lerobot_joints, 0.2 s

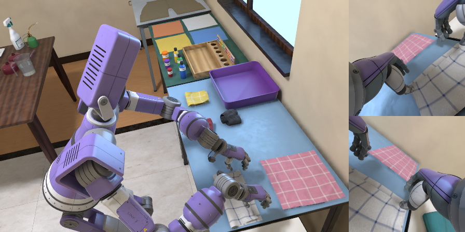R joints 60 33 -32 96 28 -69 25, 600 -190 824, 7 1 -100, 99 13 7, 40, tips 15 20 125, 21 74 125, 4 74 126, -13 75 122. L joints 82 19 -70 92 20 -77 63, 578 -11 825, 7 -1 -100, -99 8 -7, 41, tips 14 -19 124, 21 -75 125, 4 -75 125, -12 -75 122. Torso joints 405. Base. Camera 367 -804 1876, -2 75 -66, 99 -9 -13
{"right_j1.pos": 59.9, "right_j2.pos": 33.0, "right_j3.pos": -31.6, "right_j4.pos": 96.3, "right_j5.pos": 27.8, "right_j6.pos": -68.7, "right_j7.pos": 24.6, "right_grip.pos": 41, "right_thumb_x.pos": 14.9, "right_thumb_y.pos": 19.6, "right_thumb_z.pos": 124.5, "right_index_x.pos": 21.1, "right_index_y.pos": 74.1, "right_index_z.pos": 125.4, "right_middle_x.pos": 3.6, "right_middle_y.pos": 74.2, "right_middle_z.pos": 125.6, "right_ring_x.pos": -12.8, "right_ring_y.pos": 74.9, "right_ring_z.pos": 121.8, "left_j1.pos": 81.9, "left_j2.pos": 18.7, "left_j3.pos": -70.3, "left_j4.pos": 92.4, "left_j5.pos": 20.0, "left_j6.pos": -76.8, "left_j7.pos": 63.3, "left_grip.pos": 42, "left_thumb_x.pos": 14.5, "left_thumb_y.pos": -19.3, "left_thumb_z.pos": 124.2, "left_index_x.pos": 21.0, "left_index_y.pos": -74.8, "left_index_z.pos": 125.5, "left_middle_x.pos": 3.8, "left_middle_y.pos": -74.8, "left_middle_z.pos": 125.1, "left_ring_x.pos": -12.5, "left_ring_y.pos": -75.5, "left_ring_z.pos": 121.8, "t1.pos": 405.1, "forward.pos": 0.0, "left.pos": 0.0, "turn_left.pos": 0.0}

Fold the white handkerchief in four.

{"right_j1.pos": 60.5, "right_j2.pos": 33.7, "right_j3.pos": -31.0, "right_j4.pos": 98.4, "right_j5.pos": 28.7, "right_j6.pos": -71.1, "right_j7.pos": 24.9, "right_grip.pos": 46, "right_thumb_x.pos": 14.9, "right_thumb_y.pos": 17.1, "right_thumb_z.pos": 124.5, "right_index_x.pos": 21.1, "right_index_y.pos": 76.5, "right_index_z.pos": 125.4, "right_middle_x.pos": 3.6, "right_middle_y.pos": 76.6, "right_middle_z.pos": 125.6, "right_ring_x.pos": -12.8, "right_ring_y.pos": 75.9, "right_ring_z.pos": 121.8, "left_j1.pos": 83.5, "left_j2.pos": 19.2, "left_j3.pos": -70.6, "left_j4.pos": 94.5, "left_j5.pos": 21.6, "left_j6.pos": -78.8, "left_j7.pos": 63.9, "left_grip.pos": 45, "left_thumb_x.pos": 14.6, "left_thumb_y.pos": -18.1, "left_thumb_z.pos": 124.2, "left_index_x.pos": 21.0, "left_index_y.pos": -75.9, "left_index_z.pos": 125.4, "left_middle_x.pos": 3.8, "left_middle_y.pos": -76.0, "left_middle_z.pos": 125.1, "left_ring_x.pos": -12.4, "left_ring_y.pos": -76.4, "left_ring_z.pos": 121.7, "t1.pos": 405.8, "forward.pos": -0.1, "left.pos": 0.0, "turn_left.pos": 0.0}
